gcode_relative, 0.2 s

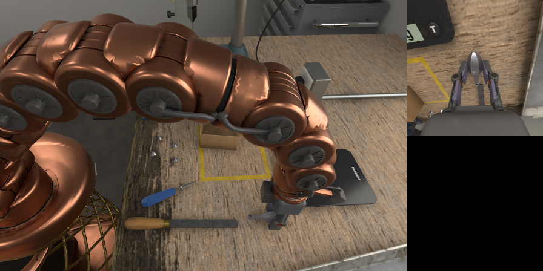R 666 -88 32, 0 0 -100, -11 -99 0, 31. Camera 488 -300 569, 4 65 -76, 100 -6 1

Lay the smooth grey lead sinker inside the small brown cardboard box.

G91 G1 X-2.0 Y3.7 Z36.1 A0.0 B0.0 C6.1 S0.0
